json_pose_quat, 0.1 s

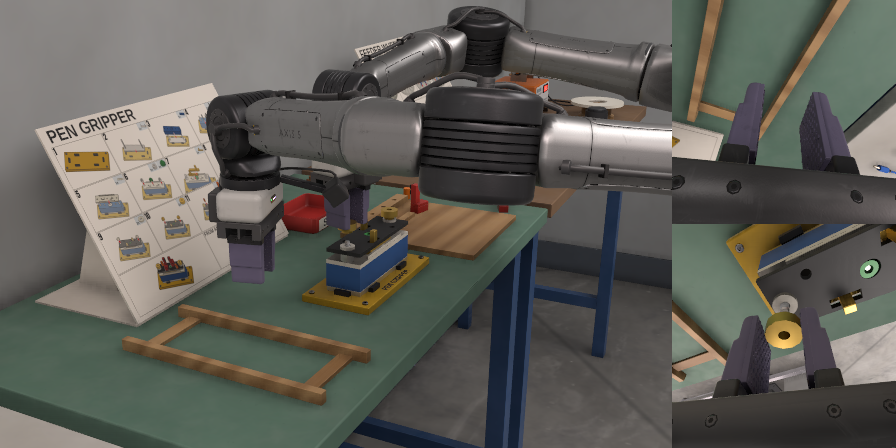R 569 -48 129, 0 0 -100, -54 -84 0, 27. L 644 187 138, 0 0 -100, 5 100 0, 31. Base. Camera 379 1118 518, 16 -93 -32, -99 -17 0
{"right": {"position": [0.569, -0.048, 0.129], "rotation": [0.001, -0.959, 0.284, 0.002], "gripper": 0.027}, "left": {"position": [0.644, 0.187, 0.138], "rotation": [0.000, -0.025, -1.000, -0.001], "gripper": 0.031}, "base": [0.000, 0.000, 0.000]}

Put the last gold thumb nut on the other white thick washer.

{"right": {"position": [0.568, -0.048, 0.118], "rotation": [0.000, -0.959, 0.284, 0.002], "gripper": 0.018}, "left": {"rotation": [0.001, -0.025, -1.000, -0.001]}}
